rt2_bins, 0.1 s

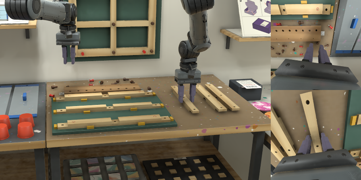R 127 -407 25, 0 0 -100, 10 99 0, 37. L 394 25 143, 0 0 -100, 29 96 0, 22. Base. Camera -1294 260 608, 90 -28 -33, -30 -95 2

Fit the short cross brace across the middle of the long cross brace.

0 128 128 126 127 128 128 255 128 128 128 128 128 128 196 128 128 128
